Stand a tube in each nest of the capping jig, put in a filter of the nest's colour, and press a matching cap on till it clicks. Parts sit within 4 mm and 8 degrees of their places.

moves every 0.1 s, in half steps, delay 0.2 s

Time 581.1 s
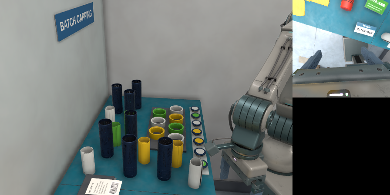C526 R556628373500600500474500596110e610533433

hold
B496500500
B486500500
B472500501
B458500501
B446500501
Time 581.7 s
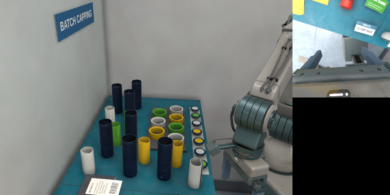C526 R557628374500600500474500596110e611533434

B438500501
B433500502
B432500502
B435500502
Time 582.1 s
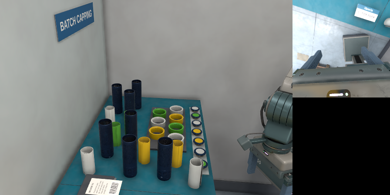C526 R580628379500600500473500596110e630533439

B441500501
B450500501
B462500501
B476500501
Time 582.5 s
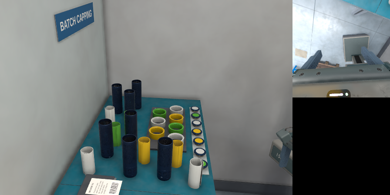C526 R605628386500600500473500596110e656532446

B490500499
B498500493
B501500483
B501500470
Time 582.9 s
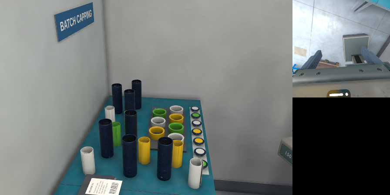C526 R614628388500600500473500596110e667532449

R500500502 B500500458
R498500502 B500500448
R498500502 B500500439
B500500431
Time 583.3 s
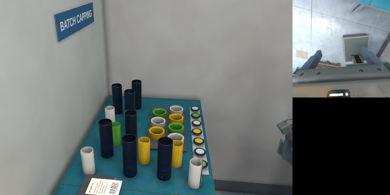C526 R606628396500600500481500598110e665533451

B500500424
B500500419
R500500502 B500500415
B500500413
